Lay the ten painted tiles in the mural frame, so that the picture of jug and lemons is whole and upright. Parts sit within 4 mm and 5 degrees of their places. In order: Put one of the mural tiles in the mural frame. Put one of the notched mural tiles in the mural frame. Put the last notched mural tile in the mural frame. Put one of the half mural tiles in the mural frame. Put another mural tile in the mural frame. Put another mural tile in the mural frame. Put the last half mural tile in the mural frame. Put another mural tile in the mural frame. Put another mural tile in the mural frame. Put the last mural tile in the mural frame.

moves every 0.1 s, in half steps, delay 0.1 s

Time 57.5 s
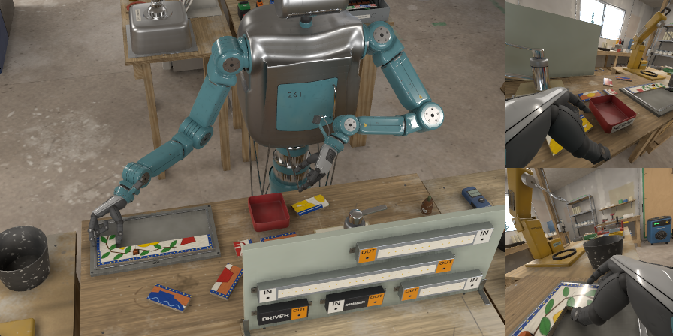C542 R391840549512556418403491479037t516512624i514582626m506545562e451821654 L539827601427568492489500599050t515498625i515409625m506456574e641803651

R502450500t500493500m500500506 L602492473501468494500e550472535
R512446503500496500500i500503500m500500506 L599492466501468494500e543472530
R543458511502486500500m500499505 L598492462501470494500e538470525
R577478521504474501500m500499504 L597494458501470494500e533470519
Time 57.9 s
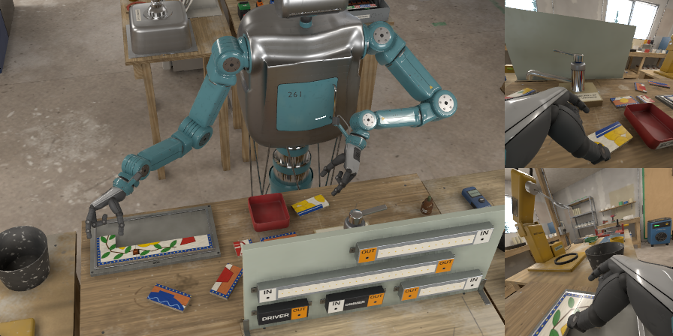C542 R392830550513556418403491479051t515502624i515592626m506545570e450821654 L561826595434571477467500594050t515498625i515409625m506456574e652798659

R599492526506466499500 L596492453503470495500
R603496526506464499500 L593494451503470495500
R603498525508462502500m500500501 L591496448503470495500
R605498525508462502500 L590500444503468495500
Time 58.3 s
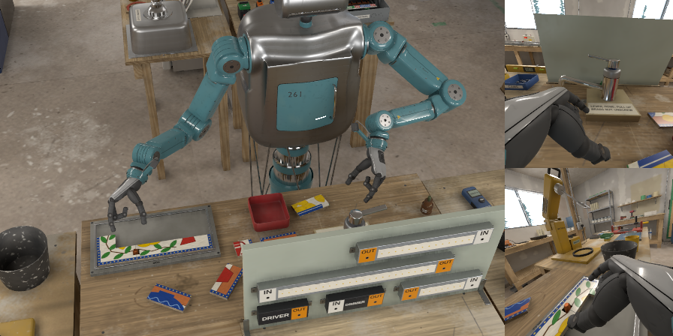C542 R411827555529559425409492458051t515502624i515592626m506544573e449820666 L582825585443574465447500585050t515498625i515409625m506456574e658791662

R605498525506462501500 L588506443503468495500
R605500527506460501500 L587512441503468495500e503488488
R605500525508460502500 L587518441503470495500
R605500525507462504500 L583522438503470497500
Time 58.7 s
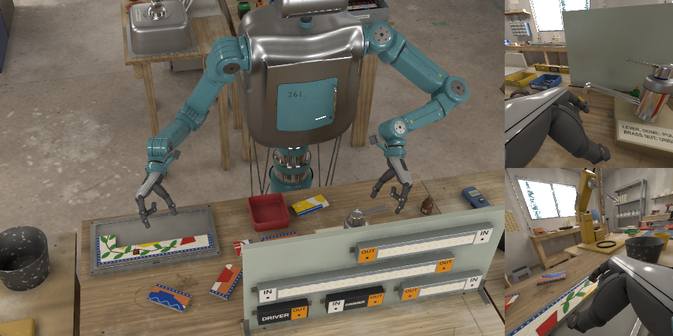C542 R431827560545563436422493438051t515502624i515592626m506544574e446818675 L599826575453577456431500573050t515498625i515409625m506456574e659789662

R606500523505462503500e476482517 L579530439505470497500
R605500525505462503500 L574534440505470497500
R605500525505462503500 L565534447505472497500
R607498523505462505500 L557532455503476497500
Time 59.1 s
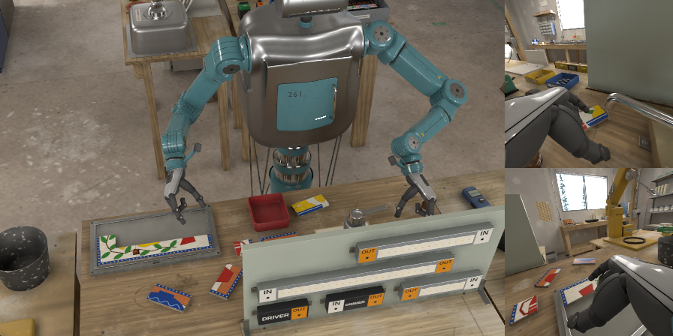C542 R457827567559568456445495417051t515502624i515592626m506544574e442814679 L619832560467579449416499554050t515498625i515409625m506456574e656790657

R606500523505462505500 L544530467503482497500
R606498523505462505500 L529526478500488498500e487504483
R605498525505462505500 L513516488
R607498523503462505500 L505506495
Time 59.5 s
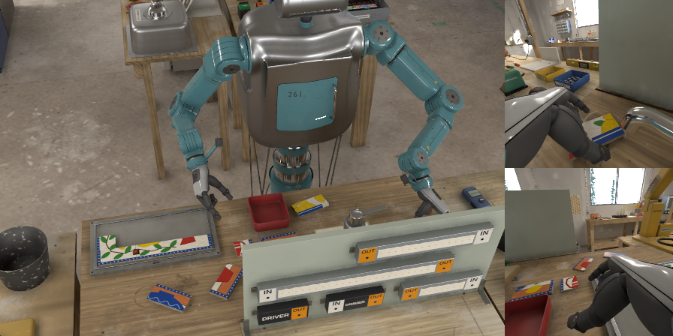C542 R480827573566571476469496405051t515502624i515592626m506544574e440814676 L628838552475581447409500542050t515498625i515409625m506456574e652792652

R607500523503462505500
R607500523503462507500 L500500500
R607500525503462507500
R607500525501462506500
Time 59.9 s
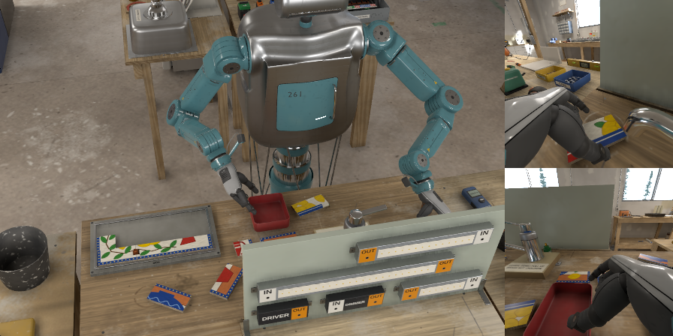C542 R503827579566575496497498400051t515502624i515592626m506544574e440815667 L629839551476581446409500541050t515498625i515409625m506456574e652792652

R607500523501462506500
R607502523501464506500
R607506523501464506500
R604512523501464506500
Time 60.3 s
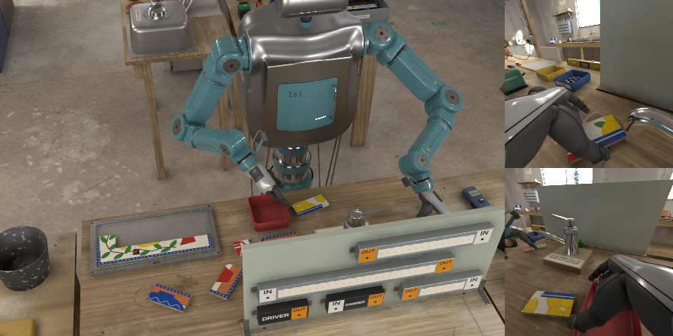C542 R525828585561578514524499403051t515502624i515592626m506544574e446819653 L629839552476581446409500541050t515498625i515409625m506456574e652792652

R582526518501472506500
R557540512499480504500
R529548508
R510546502
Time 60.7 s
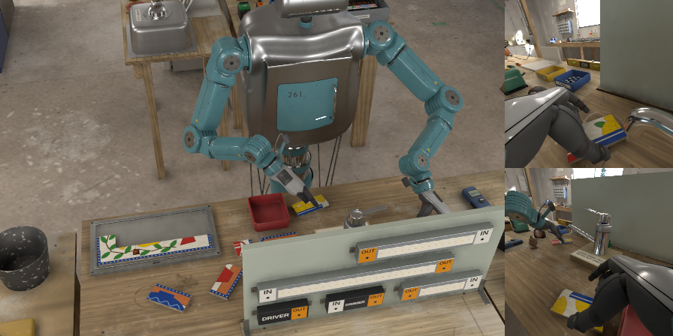C542 R543833589553581526544501410051t515502624i515592626m506544574e456821644 L629839552476581446409500541050t515498625i515409625m506456574e652792652

R500528500
hold
hold
hold
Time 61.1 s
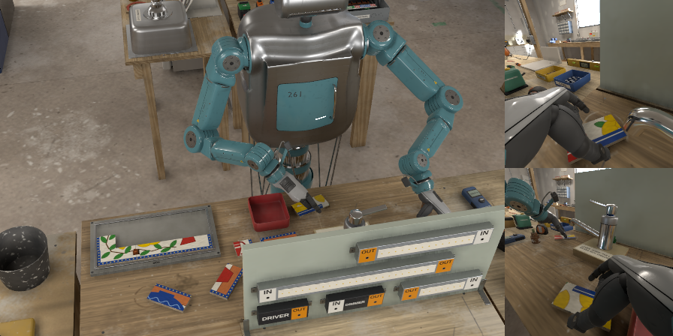C542 R544839589553581526545500411051t515502624i515592626m506544574e456822646 L629839552476581446409500541050t515498625i515409625m506456574e652792652

R500518500t500506500i500496500
R500534500500498500500t500512500i500491500
R500530500t500512500i500490500
R500516500t500511500i500490500
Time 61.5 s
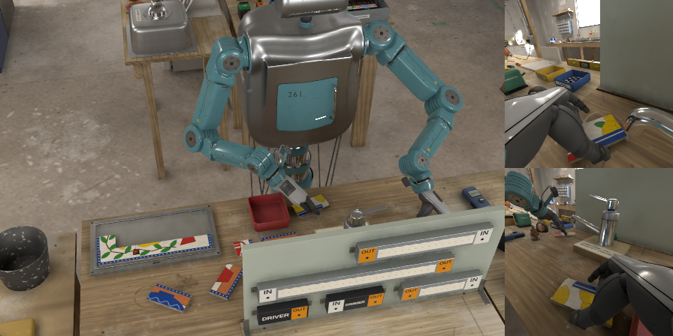C542 R544843590553581527545500411040t515510624i515585626m506544574e456822647 L629839552476581446409500541050t515498625i515409625m506456574e652792652

Rt499500500i500501500
Rt499506500i500494500m500500499
Rt499515498i501484498m500500497
Rt499521497i501479497
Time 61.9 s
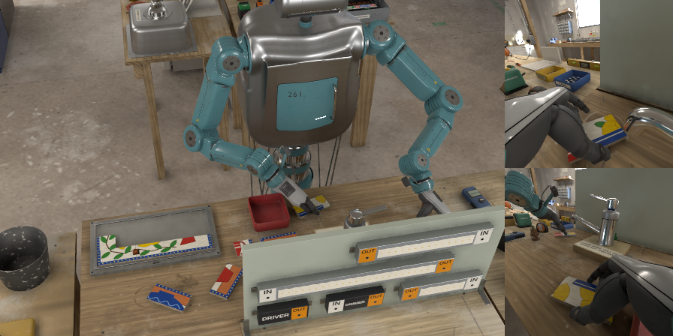C542 R544844589553581526545499411034t517514625i516582626m506544574e456822647 L629839552476581446409500541050t515498625i515409625m506456574e652792652

Rm500500497
Rt499522496i501478496m500500497
Rm500500497
Rm500500497
R498502502
R498492502m500500497e506502501
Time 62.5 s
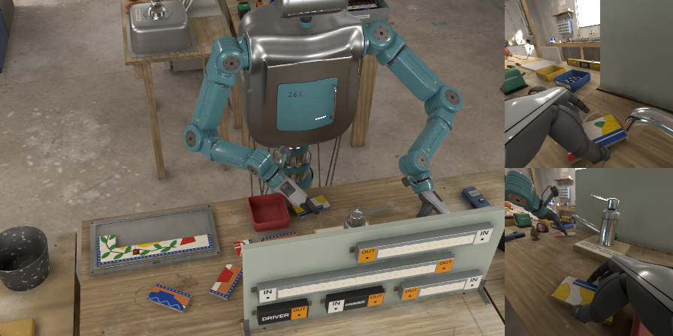C542 R544844589553581527545499411031t517516625i515580625m506544568e456822647 L629839552476581446409500541050t515498625i515409625m506456574e652792652

R498468500500494502500
R500444500497484503500t502522495m500500497
R498432498496474507500
R496428499494466507500
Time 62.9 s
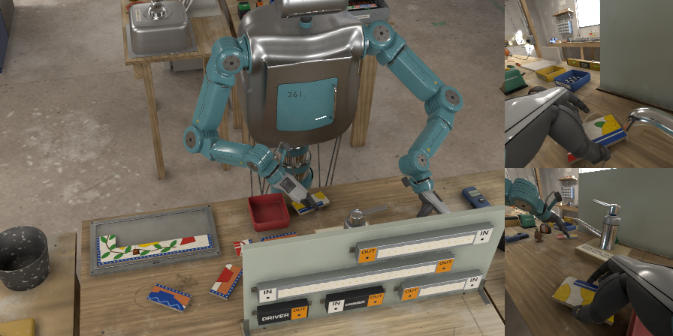C542 R544838590550582529550500413031t515516624i515580625m506544565e456821643 L629839552476581446409500541050t515498625i515409625m506456574e652792652

R486430497494462507500m500501499
R474436496494460507500
R459450491494460507500
R445468488492462507500
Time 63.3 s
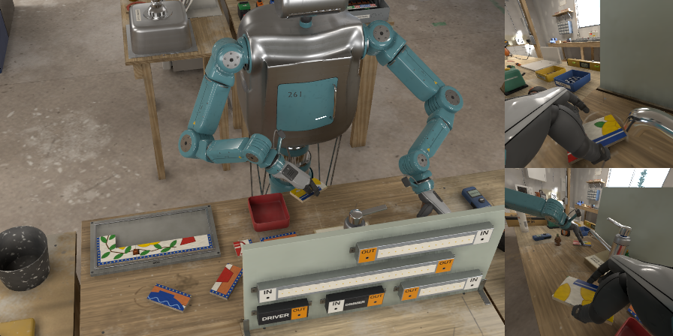C542 R540824590537586537571500429031t516517624i514580625m506545563e453814628 L629839552476581446409500541050t515498625i515409625m506456574e652792652

R436484486493462505500
R434492486493462505500
R434498486495460503500
R434498486495460503500
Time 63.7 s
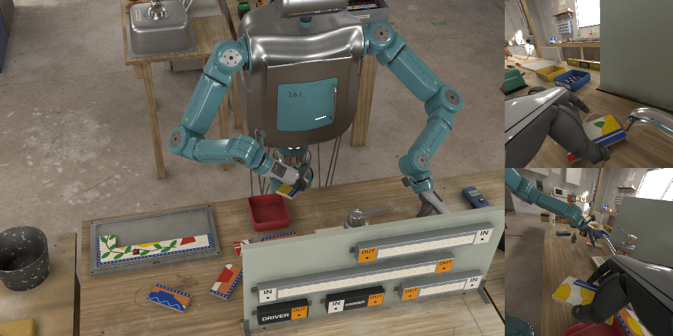C542 R527819587522589540588500452031t516517624i514580625m506545563e446807622 L629839552476581446409500541050t515498625i515409625m506456574e652792652

R432500483493462503500e485478484
R432500483493462503500
R434500486496460501500
R432498483496460501500
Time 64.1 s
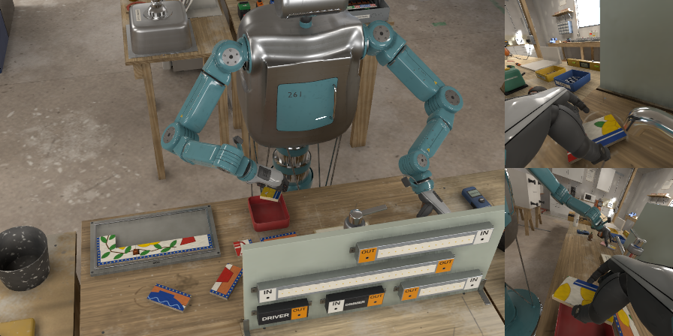C542 R512819584509591541598500479031t516517624i514580625m506545563e442802618 L629839552476581446409500541050t515498625i515409625m506456574e652792652

R432500483496460501500
R432500485496460501500e480460479
R432500485496460501500e475448476
R432500483498460502500e476446476
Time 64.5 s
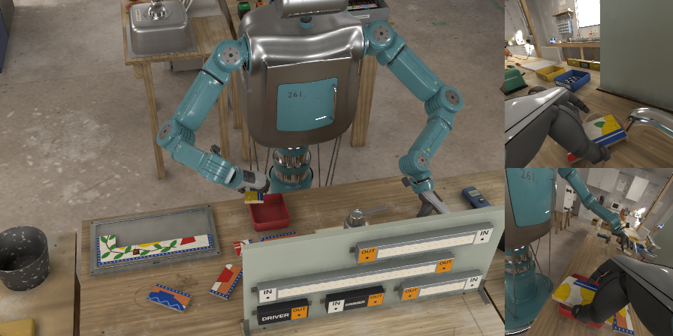C542 R497819580497592539600499508031t516517624i514580625m506545563e439795614 L629839552476581446409500541050t515498625i515409625m506456574e652792652

R432502483500460500500e485450476
R432502483500462500500e489454477
R432502483500462500500e494458478
R432504485500460502500e498460479
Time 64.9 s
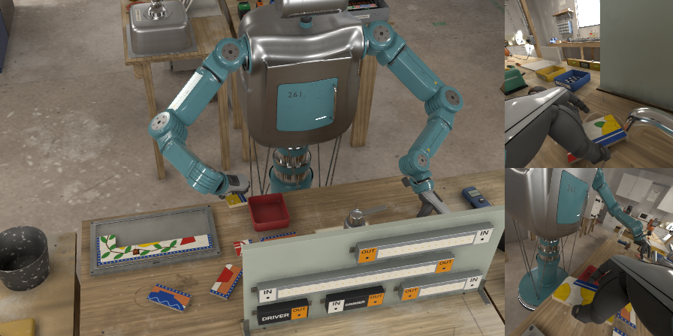C542 R482820577487592536593500536031t516517624i514580625m506545563e435784609 L629839552476581446409500541050t515498625i515409625m506456574e652792652

R432508485502460502500e503460476
R432510483502460502500e501450476
R434510484502460502500e502440474
R434508484503460503500e507444475
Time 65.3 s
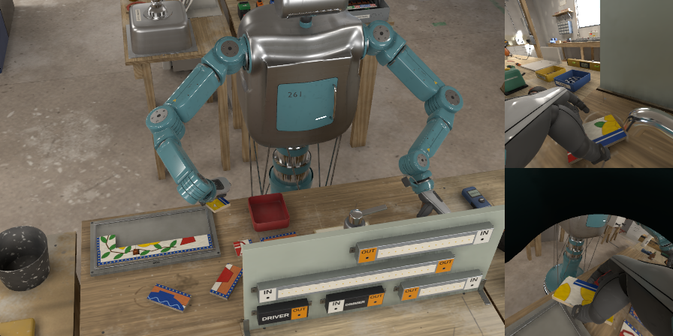C542 R467821573476592531579500561031t516517624i514580625m506545563e435775605 L629839552476581446409500541050t515498625i515409625m506456574e652792652

R434512486503460505500e513452476
R434514486503460507500e517460479
R434514486503460507500e516470481
R434514486505460507500e518482483
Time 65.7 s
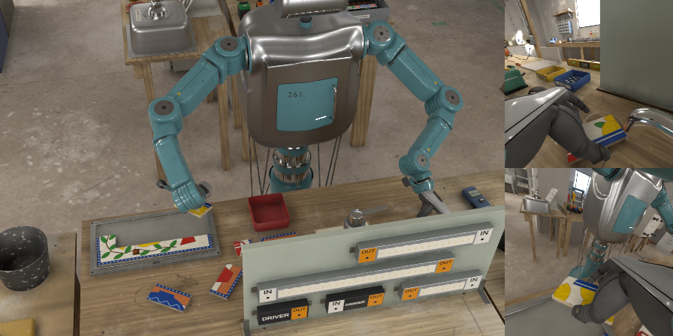C542 R453824570466591525558500581031t516517624i514580625m506545563e438765600 L629839551476581446409500541050t515498625i515409625m506456574e652792652

R434516486505460507500e515490489 L500500500
R436516486502460509500e510490492
R435518488502460509500e505494495
R436518486502462509500
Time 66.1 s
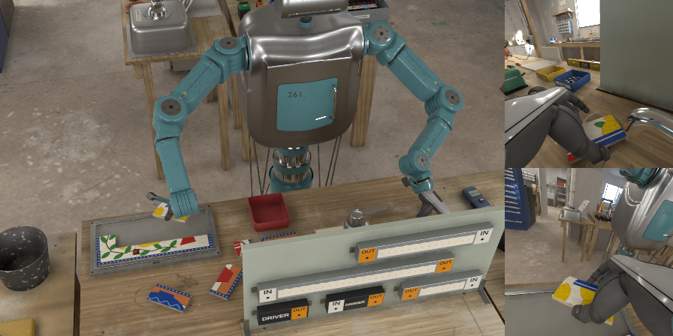C542 R438827566455588516533500594031t516517624i514580625m506545563e441762597 L629839552476581446409500541050t515498625i515409625m506456574e652792652

R437520486502462511500t500521496
R437520488500462510500
R437520488500460510500
R437522488500462510500
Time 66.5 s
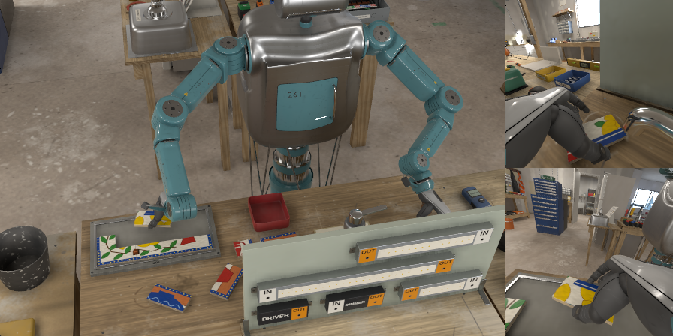C542 R424831563447585503505500600031t516517624i514580625m506545563e440762598 L629839552476581446409500541050t515498625i515409625m506456574e652792652

R447524488498468508500
R459522491499476506500
R479514495499488504500
hold
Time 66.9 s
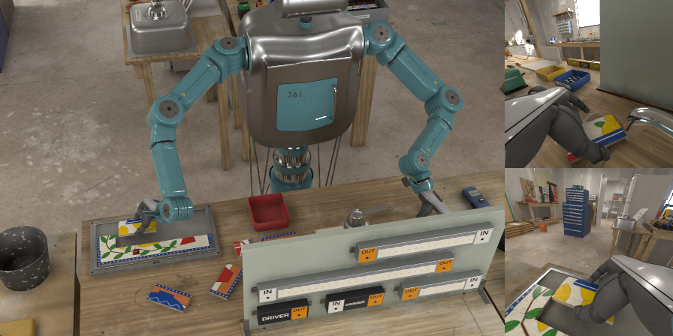C542 R413836560443581490482500598031t515516624i514580625m506545563e437764600 L629839552476581446409500541050t515498625i515409625m506456574e652792652

R500500500
hold
hold
R498498498498500502500
R499498496497498503500
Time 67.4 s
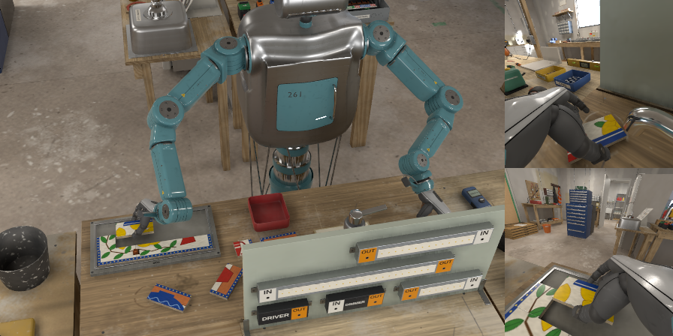C542 R412836560442581489480500598031t515516624i514580625m506545563e437764600 L629839552476581446409500541050t515498625i515409625m506456574e652792652

R498502498t503522496
R500508498
R500516500
R500522500
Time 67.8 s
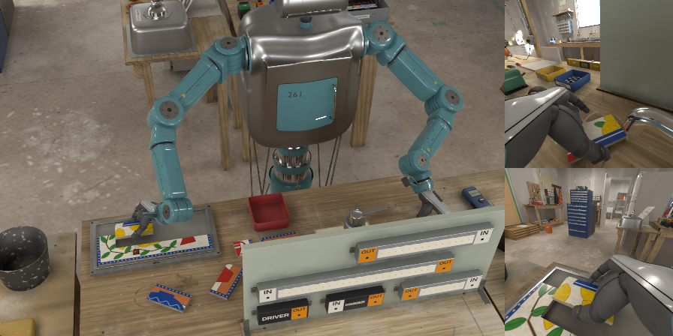C542 R411837559441580487479500598031t516516624i514580625m506545563e438765600 L629839552476581446409500541050t515498625i515409625m506456574e652792652

R498518500
R496508499
hold
R498500500
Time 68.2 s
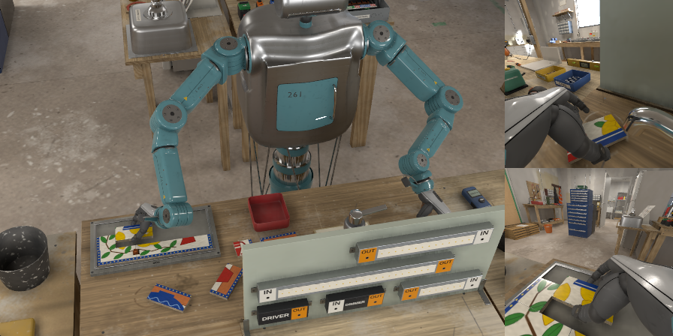C542 R411840559441580487480500598031t516516624i514580625m506545563e439767599 L629839552476581446409500541050t515498625i515409625m506456574e652792652

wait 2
R500502502t500516497i502483498
R500500502498500500500t500506500i501494500
R500498502492502498500t500499500i500501500
R502494502487502495500e477478513
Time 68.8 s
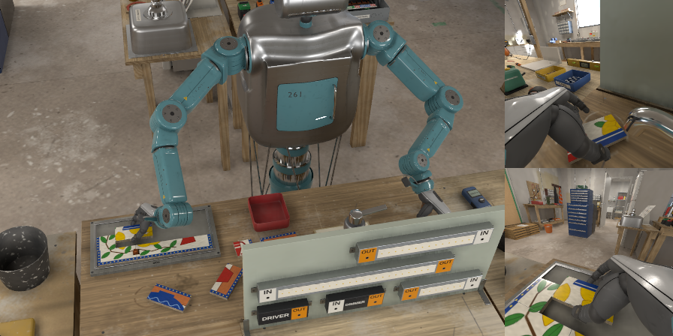C542 R411840559441580487479501598032t516516624i515580625m506545563e439767600 L629839552476581446409500541050t515498625i515409625m506456574e652792652

R501492504483500494500t501499500i500502500
R503492503483500494500t501498500i500502500
R507496487t500494500i500504500m500500502
R508498471i500502500m500499506
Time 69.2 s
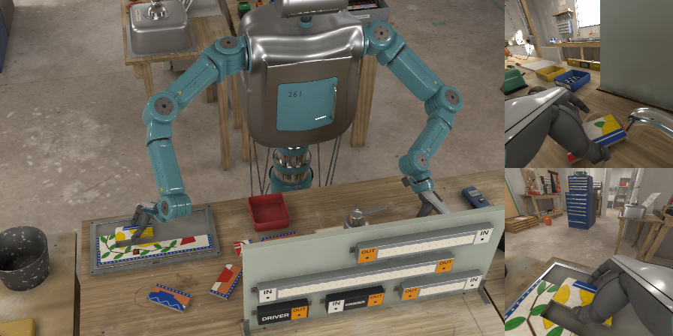C542 R411839560443580480480511597034t516514625i515582625m506545563e433762603 L629839552476581446409500541050t515498625i515409625m506456574e652792652

R508500465t499497500m500500506
R507500469m500500506
R504500480m500500505
R503500488i501499500m500499504
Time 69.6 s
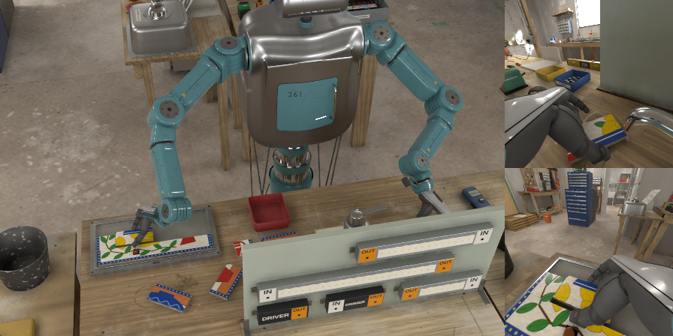C542 R413839553444580478481513597041t516509625i515585625m506544570e438764599 L629839552476581446409500541050t515498625i515409625m506456574e652792652

Ri501498500
hold
Rm500500501
hold
hold
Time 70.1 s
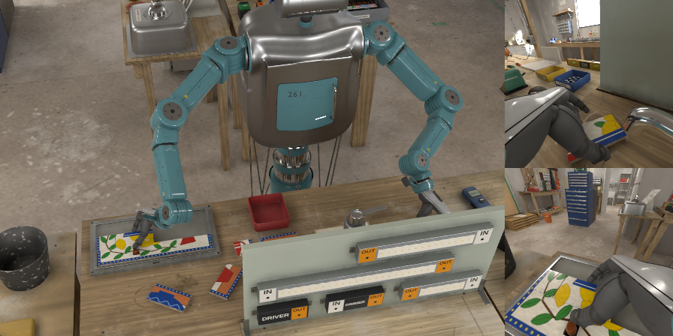C542 R413839552444580478480514597039t516510625i516585625m506543574e440765599 L629839552476581446409500541050t515498625i515409625m506456574e652792652

R500498502t500491499i500505500 L500518500t500496500i500505500
R499494506t499489499i499507500 L500532500502498500500t500490500i500511500
R499482506t499488499 L500530500t500490500i500511500
R499470504i500502500 L500516500t500490500i500511500
